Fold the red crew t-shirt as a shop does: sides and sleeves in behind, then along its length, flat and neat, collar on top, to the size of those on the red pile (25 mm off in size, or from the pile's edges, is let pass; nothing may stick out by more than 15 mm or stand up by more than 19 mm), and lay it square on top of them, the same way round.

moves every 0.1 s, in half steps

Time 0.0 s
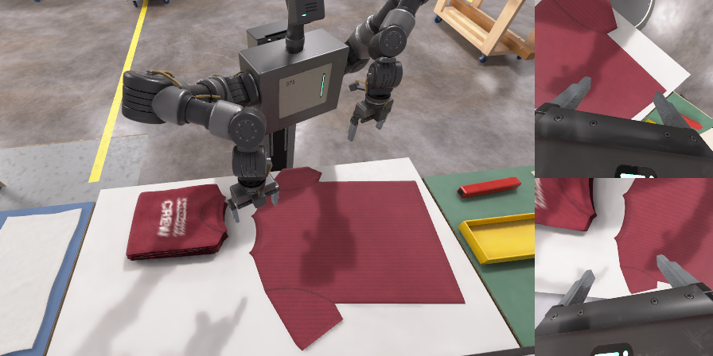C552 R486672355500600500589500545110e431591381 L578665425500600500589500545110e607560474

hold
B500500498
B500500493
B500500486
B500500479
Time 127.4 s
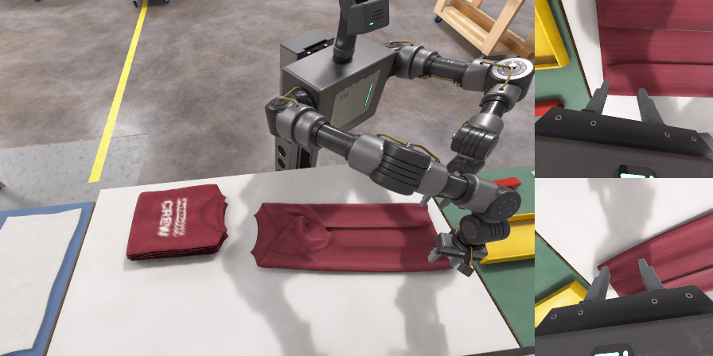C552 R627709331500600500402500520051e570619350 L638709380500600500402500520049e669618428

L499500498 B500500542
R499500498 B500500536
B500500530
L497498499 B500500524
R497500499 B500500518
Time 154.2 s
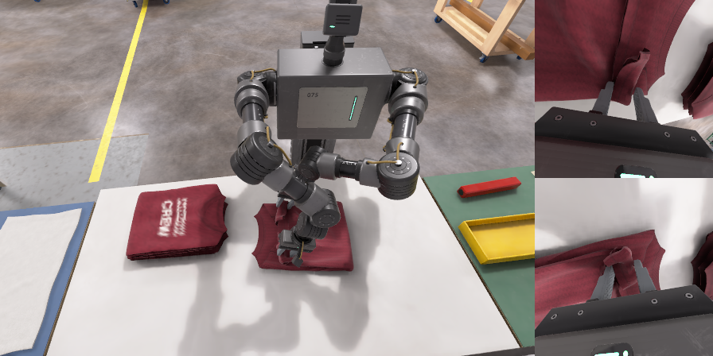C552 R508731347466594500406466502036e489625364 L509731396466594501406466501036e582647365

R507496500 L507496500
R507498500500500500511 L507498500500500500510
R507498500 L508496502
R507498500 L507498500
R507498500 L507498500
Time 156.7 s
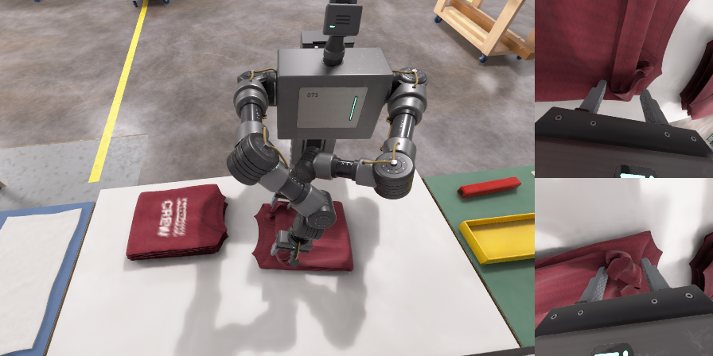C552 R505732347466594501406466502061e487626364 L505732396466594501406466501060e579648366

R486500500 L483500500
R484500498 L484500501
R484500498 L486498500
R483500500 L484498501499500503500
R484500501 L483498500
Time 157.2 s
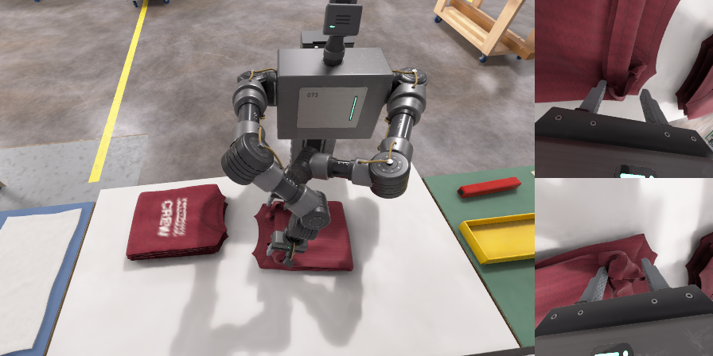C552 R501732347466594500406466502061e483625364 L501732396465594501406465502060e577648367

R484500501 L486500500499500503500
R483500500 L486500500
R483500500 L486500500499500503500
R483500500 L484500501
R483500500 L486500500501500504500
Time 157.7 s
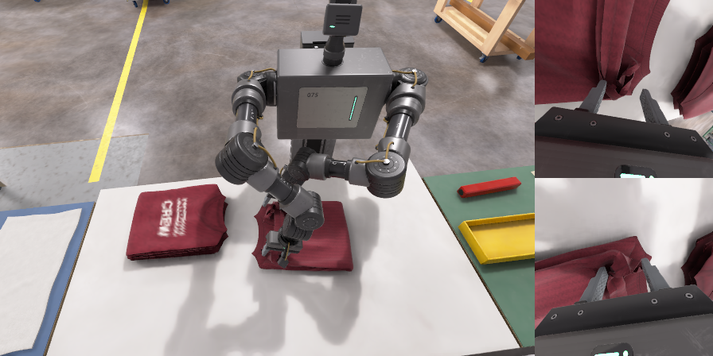C552 R497732347466594500406466502061e480625364 L498732396463593500407463502060e575649368

R483498500 L486500500
R486500500 L486500500
R486500500 L484500501499500503500
R484500501 L486500500501500504500
R483500500 L487500499501500504500
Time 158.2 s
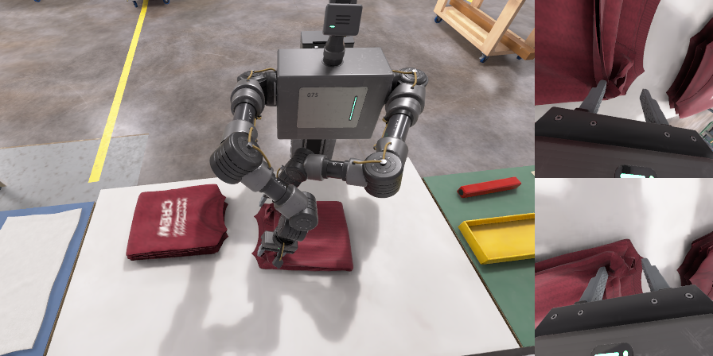C552 R493732347466594500406466502061e476625365 L494732396460592501408460502060e574650369

R486500500 L489500498501500504500
R490502500
L496500501
hold
hold
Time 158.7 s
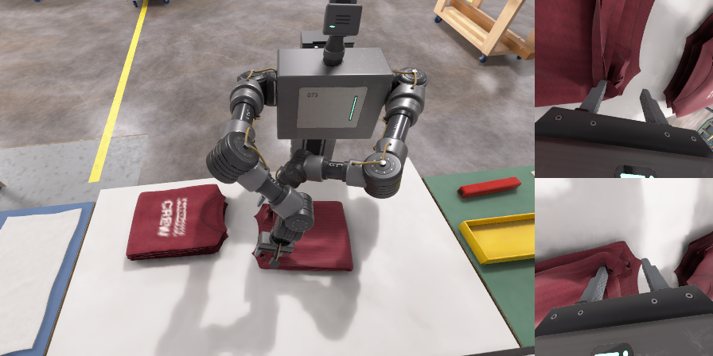C552 R491732347466594500406466502060e475625365 L492731396459591501409459501060e574651369

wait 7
R498500501 L500500500500500500497
R496500501500500500497 L497500499499500503496
R492500498 L493500500
R489500498 L491502501
R487502499 L488502501499500503500
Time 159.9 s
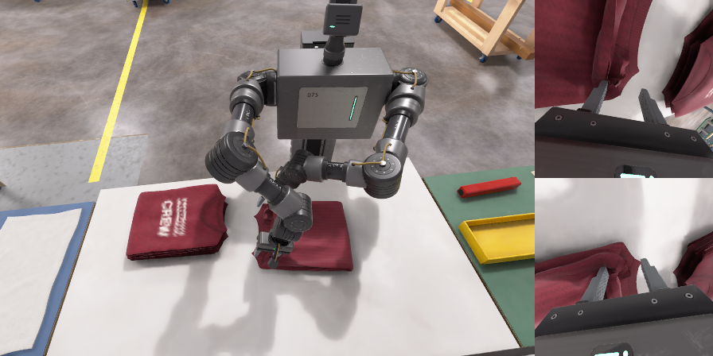C552 R490732346466594501406466502057e474625365 L491732396458591501409458502056e573651369

R486502500 L490502500501500504495
R488502501 L490502500
R488502501 L490500500
R488502501500500500497e488508501 L488500501499500503500
R486500500 L488500501501500504495
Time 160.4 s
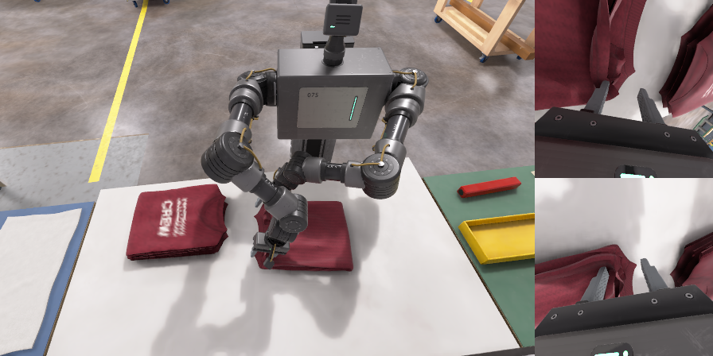C552 R487733346466594500406466502058e471625365 L489732396455590501410455502051e573652369

R486500500 L489502502501500504500
R487500499 L490502500501500504500
R488502501 L488502501
R488502501 L488502501499500503495
R486500500 L489500502499500503500
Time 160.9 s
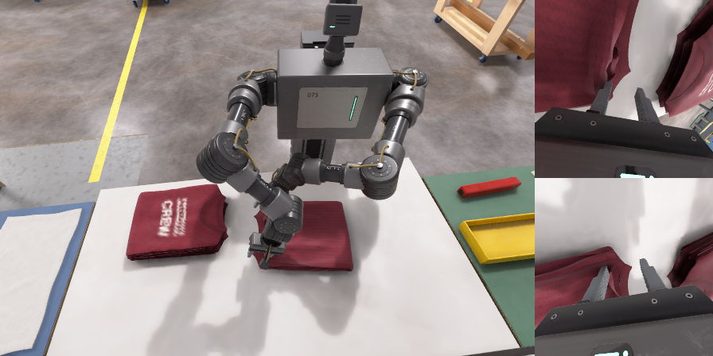C552 R484733346466594501406466502054e468625366 L486732396453588501412453501041e572654370

R486500500500500500497 L489502502501500504497
R486500500 L490502500501500504500
R488502501 L490502500501500504497
R488502501 L490500500
R488500501 L491500501499500503500
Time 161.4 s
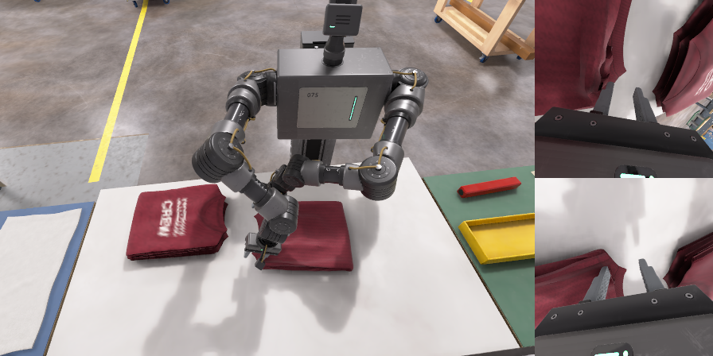C552 R480733346466594501406466502051e465625366 L483733396450587501413450501035e572656370

R490500500 L491500501499500503500
L494502502499500503500
R497500499
L500500500
hold
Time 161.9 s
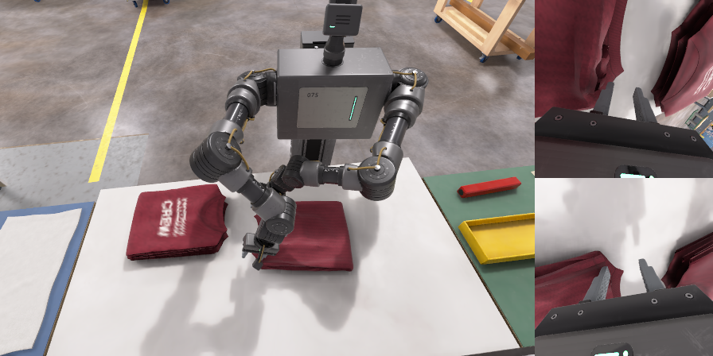C552 R479734346466594501406466502051e464625366 L482733396449586501414449502035e572657371

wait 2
R501496502 L500496500
R501492502 L500492500
R500482500 L503482501e502484496
R500474500 L503476501e501474494
R500466500 L504466499
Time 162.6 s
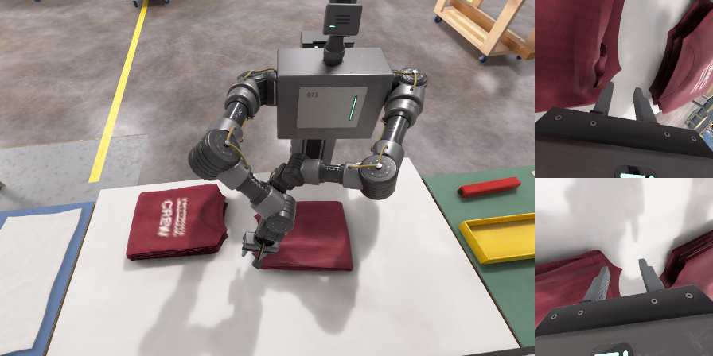C552 R479731346466594501406466502051e464623367 L482730396449586501414449501035e572654370

R500460500 L508462502
R500456500 L510458500
R501458502 L513460501
R501460502 L516464499
R501462502500500500497 L521466498
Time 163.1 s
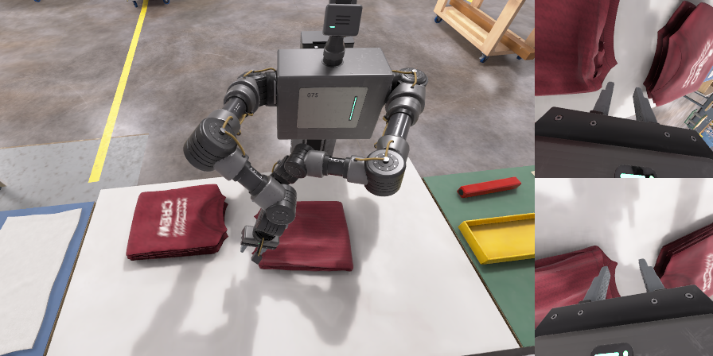C552 R479721346466594500406466502051e462616369 L485721396449586501414449502035e574647368

R499466503501498497497 L528468495501498497500
R499466506502498496500 L537468497500498493500
R500466510501498494500 L547468495500498490500
R502468513502498492500 L553472493501498487504
R501472516500496490500 L561474490503498486500
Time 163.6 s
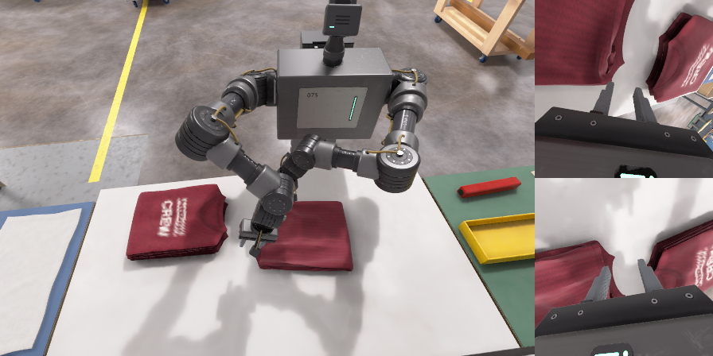C552 R479713348470595500405470500048e458610372 L494713395453588500412453500037e579639366

R501474516500496490500 L565476490502498484504
R501478519500496490500e470476520 L569478487502498484500
R503482519502496489500 L569480487500496483500
R503486522502496489500 L568486486500496483500
R505492525500496490500 L565488485502496484500
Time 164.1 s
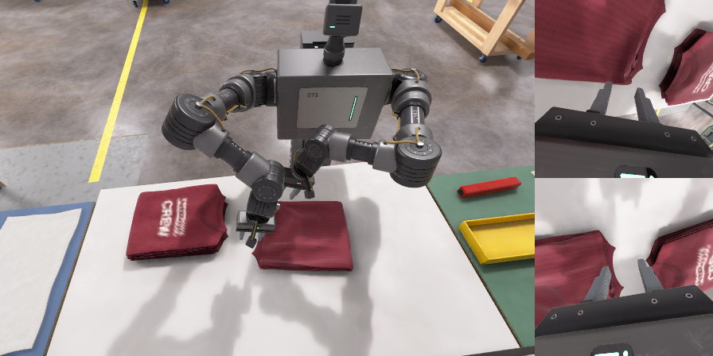C552 R479708353478598500402478496048e450605376 L511708392465594500406465497041e587630364

R511496531499498491500 L564492484501498487500e533474495
R519496538502498492500 L565494478501498487504e539474493
R530496548502496492500 L567496474501498487500
R539496554502496492500 L570498467501496487500
R546496558500496493500 L571498462500496486500
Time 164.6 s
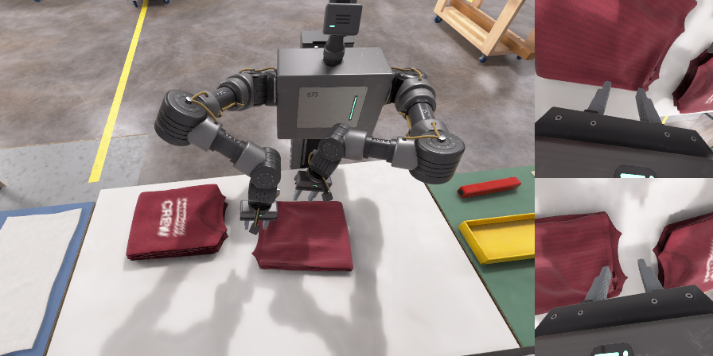C552 R484707362485599500401485493048e446604378 L526707387475597500403475495045e597625362

R549496559500496493500 L570498457500496486500
R555498560502496492500 L568498454500496486500
R556500558502496492500 L567498452501496487503e550472500
R559500555502496492500 L563498450501496487500e543470503
R561498551502496492500 L557498449500496490500
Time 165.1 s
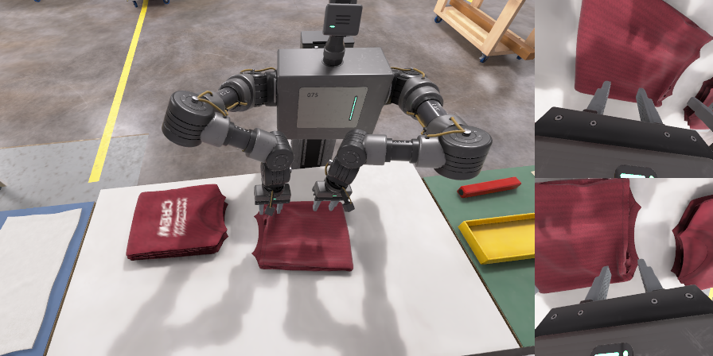C552 R497706376492600500401492490048e452604376 L543706376486599500401486491048e609620361

R561498543502498492500e544492487 L549498450500496490500
R560500539500498493500 L542500452500498490500e522478504
R564502534500498493500 L536500454500498490500e514468507
R568502533500498490500 L532498452500498493500e510472508
R575502532500498490500 L528500452498496494500
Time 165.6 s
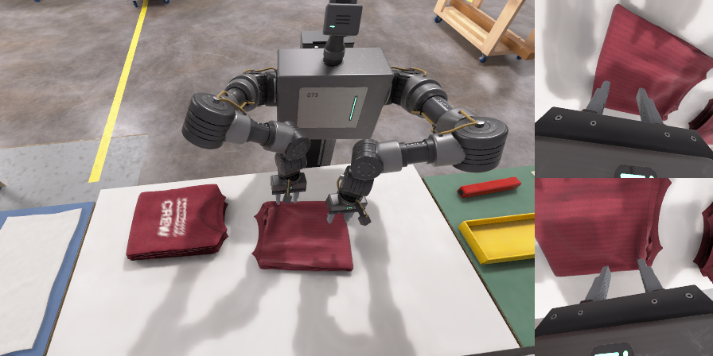C552 R512706386498600500401498488048e464603373 L553706364493600501401494489048e615615362

R581500530502498492500 L527500450498496494500
R587502528502498492500 L526504449498498494500
R589502524502498492500 L523502448499498496500
R588502523500498493500 L520504451499498496500
R587502521500498493500e580504497 L514502452499498496500
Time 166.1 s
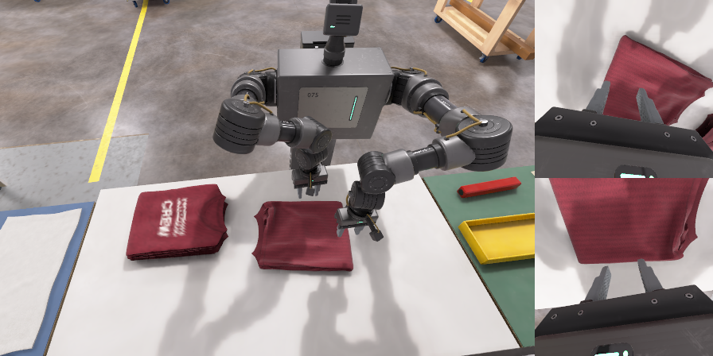C552 R532707393504600501401505487048e482604370 L559707352498600500401498487048e617615362

R579502517500498493500e569504499 L508504458
R564502512501498494500e552504501 L506502467501498497500
R544502509 L503502476
R528502505501500497500 L502500484499500498500
R513500501 L500500493
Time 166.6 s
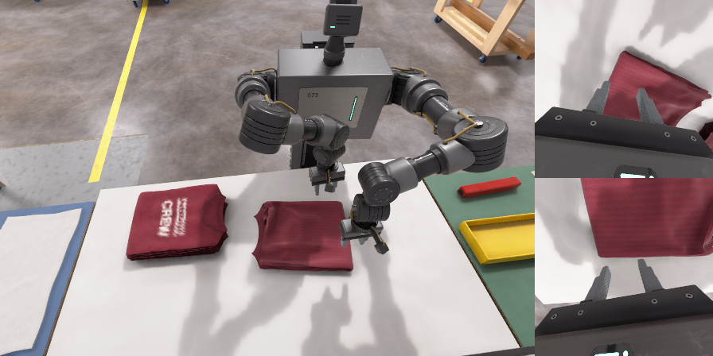C552 R546707396508600501401508486048e495605370 L561707345500600500401500486048e615616362

hold
R500500500
hold
hold
B496500500
B486500500
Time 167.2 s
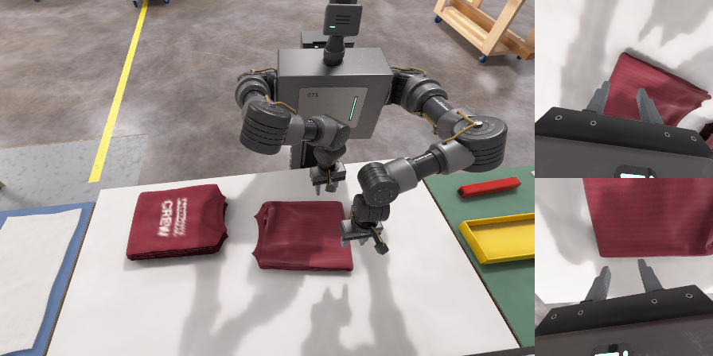C552 R547707396509600501401509486048e495606371 L561707344500600500401500486048e615616363

B471500500
B456500500
B446500500
B441500500
B440500499
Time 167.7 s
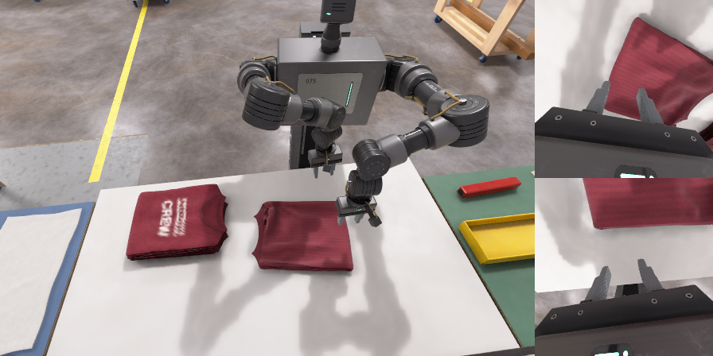C552 R548707419509600501401509486048e496606393 L561707368500600500401500486048e615616385

B444500499
B453500500
B466500500
B480500500
B494500497
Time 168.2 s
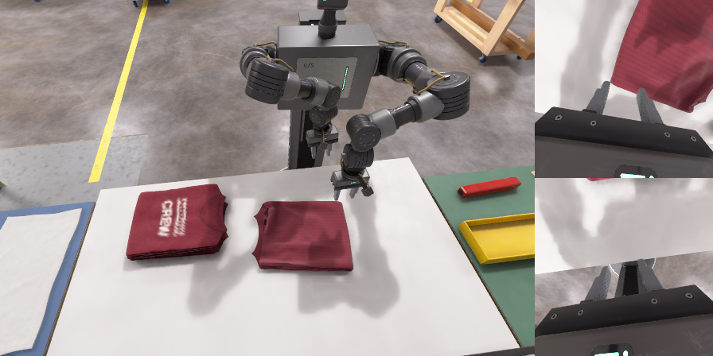C552 R548707440509600501401509486048e496606414 L562707389500600499401500486048e616616406

B500500490
B501500479
B501500468
L496496505 B501500458
L495498503 B500500448
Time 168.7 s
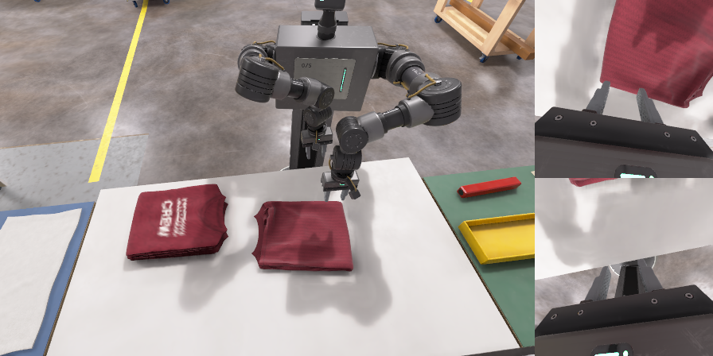C552 R543707440508600501401509493048e488606419 L553707388500600500400500493048e606616401

R497500499 B500500440
B500500433
B500500427
L497498502 B500500422
B500500418
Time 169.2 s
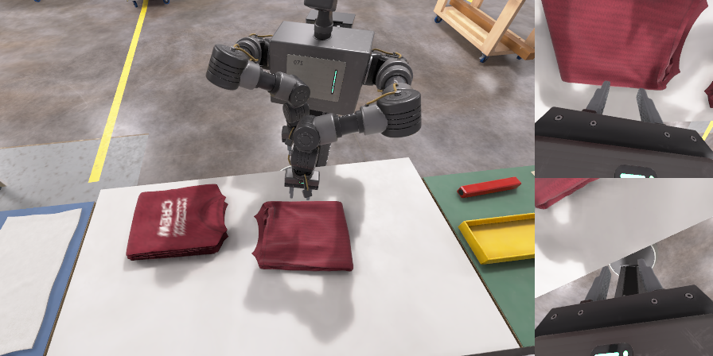C552 R523707444509600499402509519048e466606437 L519708392500600500402500519048e576616391

B500500416
B500500417
B500500417
B500500419
B500500422
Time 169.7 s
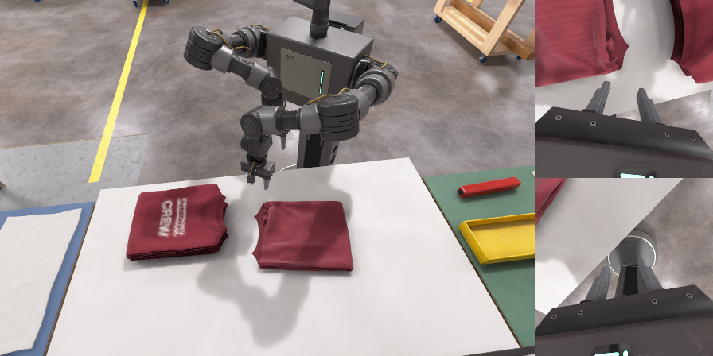C552 R503707456508600496412509547048e446606466 L483707407500600500412500547048e537616389

B500500428
B500500434
B500500441
L503500498 B500500451
B500500459
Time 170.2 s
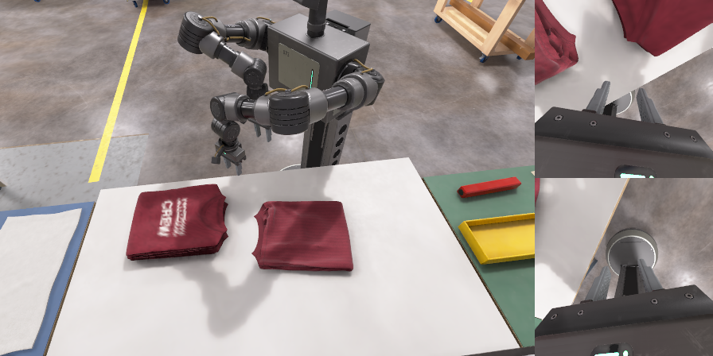C552 R490707469507600494425509565048e437606491 L460707425500600500425500566048e509616396

B500500470
R502500499 B500500481
L503500498 B500500491
B505500498
B516500500
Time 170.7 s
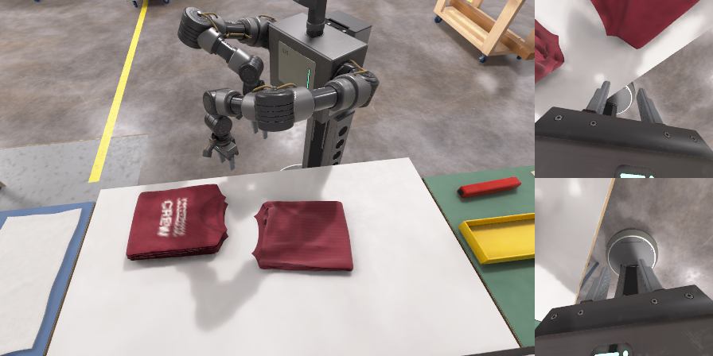C552 R487707473506600494429509570048e435606498 L454707431500600500429500570048e501616398

B529500501
L492504496 B540500501
B550500501
B558500500
B564500500
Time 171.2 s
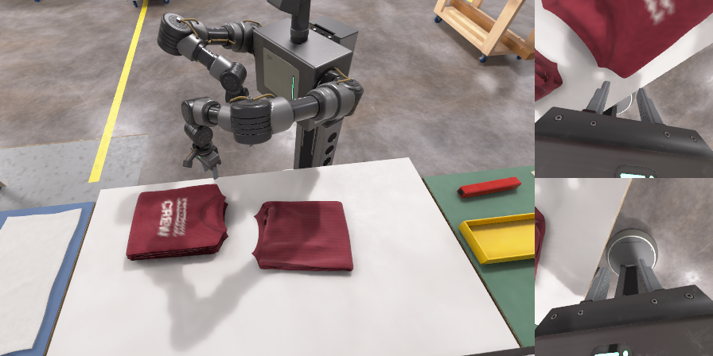C552 R469707460506600494429509570048e417606486 L437707418500600500429500570048e484616385

R499500498 B567500501
B569500501
B567500500
B563500500
B555500500
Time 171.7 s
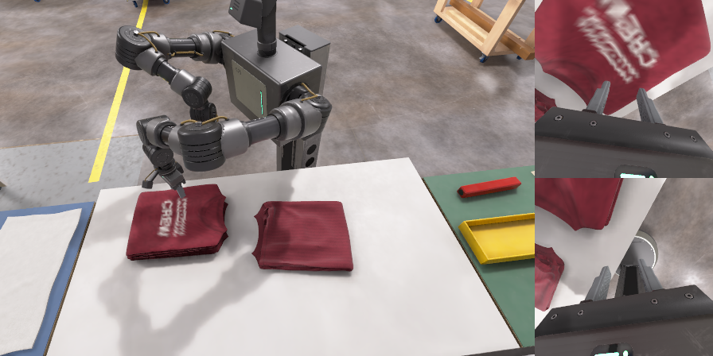C552 R441708439507600494429509570048e390606466 L408708398500600500429500570048e456616366

B547500500
B536500500
B524500501
B512500501
B503500504
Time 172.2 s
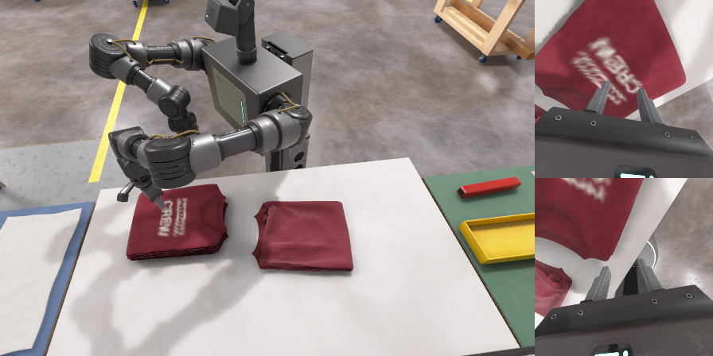C552 R427708430507600494429509570048e376606456 L395708388500600500429500570048e443616356

B500500513
B500500526
R501500497 B499500539
R501502494 L501502494 B499500550
B500500559
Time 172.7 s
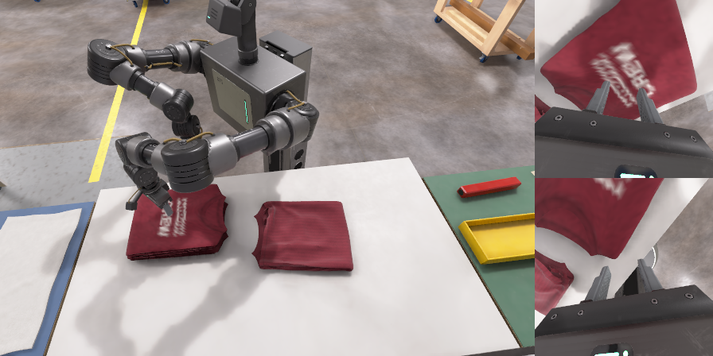C552 R433708424507600495422509562048e379606444 L405708379500600500422500562048e455616351

L506498498 B500500566
B500500574
L502500499500498500500 B500500578
B500500581
R502500499 B500500583
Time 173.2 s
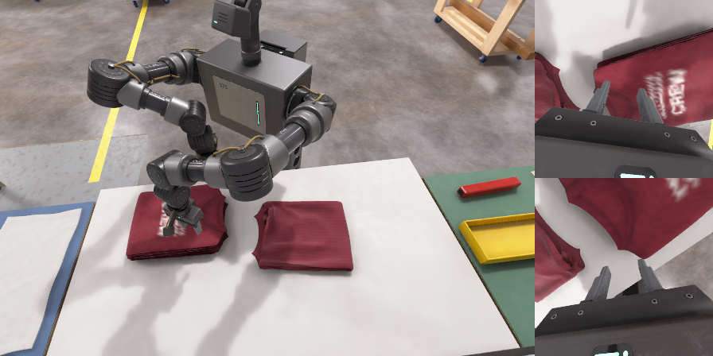C552 R448708410508600497409509540048e391606416 L434707359500600500408500539048e489616346

B500500581
B500500578
B500500573
B500500568
B500500559
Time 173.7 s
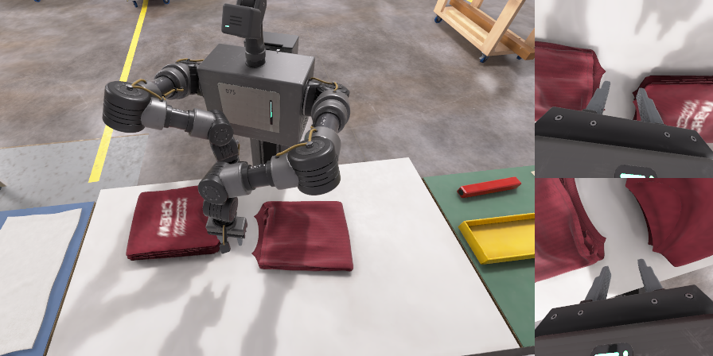C552 R468708401509600499401509513048e411606391 L467707348500600500401500513048e524616350

L498500501 B500500549
R498498501 B500500538
B500500527
R496500501 L496500501 B500500514
R496500501 L496500501500502500500
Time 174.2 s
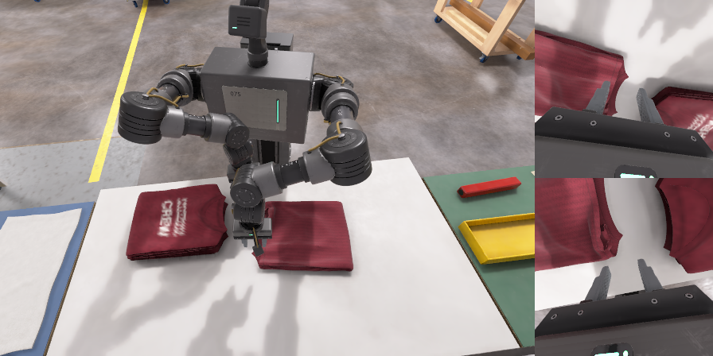C552 R478707398509600500400509501048e422606381 L484707346500600500400500500048e540616355

hold
hold
hold
hold
R500504500501500497500 L500502500
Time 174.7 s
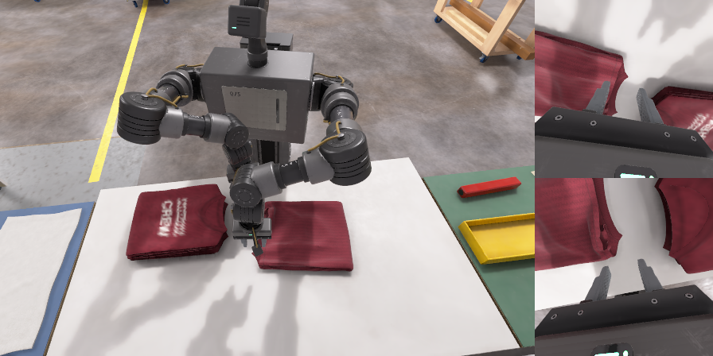C552 R477707399509600500400509501048e422606381 L483707346500600500400500501048e539616355

R500510500499500496500 L500506500
R500516500499500491500 L503512501
R501522502499500488500 L504518499501500497500
R502526503501500487500 L506520498
R501526502501500487500 L503520498499500496500
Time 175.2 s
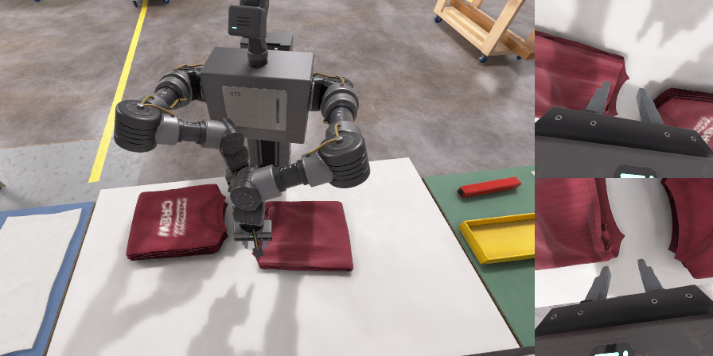C552 R477711399516599500401516501048e417611380 L484711346501600500400501501048e539618355

R501526502498500487500 L504518499
R501526502498502487500 L503518501
R501526502500502486500 L504520499499500498500
R503526501500500486500 L504520499501502497500
R501526502500500486500 L504520499
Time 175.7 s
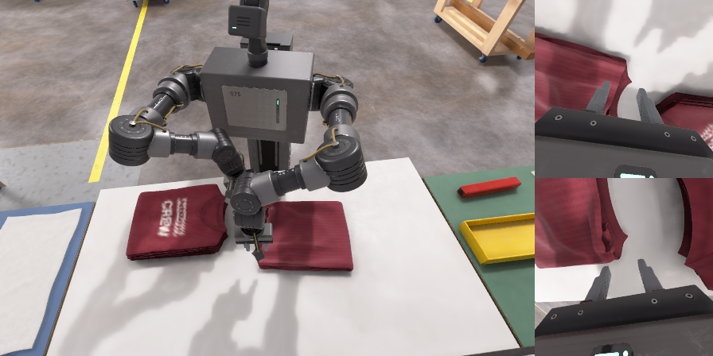C552 R478718399527596500404527502048e409622378 L485715345503600500400503501048e538621354

R501526502500500486500 L503518501501500497500
R501526502500500486500 L504520499
R503526501498500487500 L504520499499500498500
R503526501498500487500 L504520499499500498500
R503526501500500486500 L504518499501500497500
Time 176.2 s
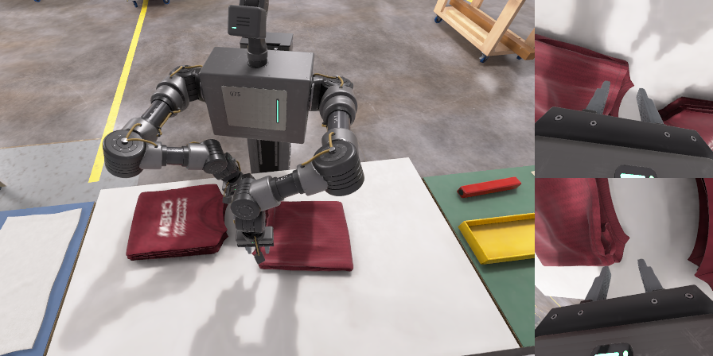C552 R478724399537593499407537501048e400634378 L486720345505600500400505502048e537624354

R501526502500500486500 L504518499501500497500
R500526500498500487500 L504518499
R500520500499500491500e470536508 L503516501499500498500
R500514500500502493500e477524508 L503510501499500498500
R501506502e488510503 L502504499
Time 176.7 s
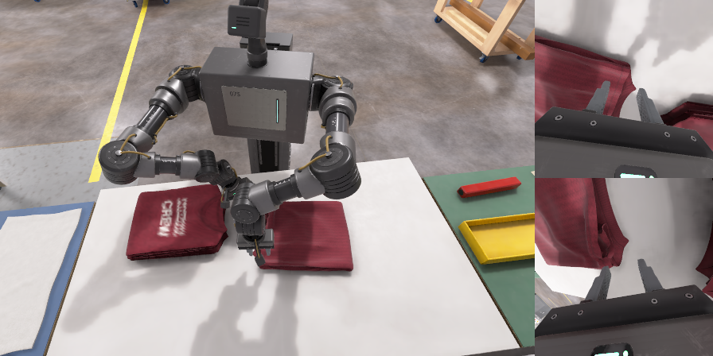C552 R478730399546589499411546501048e392644381 L486724345507600500400507501048e535627354

Re493504500
R501500502
hold
hold
R504500499499498503500 L502502499
R508498502499498506500 L503504498
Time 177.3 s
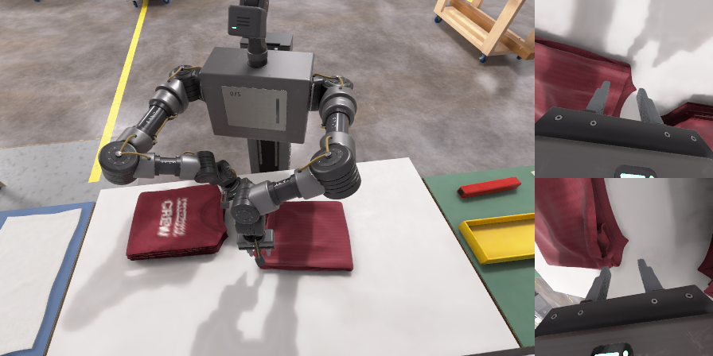C552 R479730399546589499411546502048e392645381 L487724345507600500400507502048e535627354

R516496502500500510500 L504510495
R520496501500500514500 L507512493501500497500
R524498500502500518500 L507514493
R523498502501500519497 L507514493
R520498501500500517500 L506516494
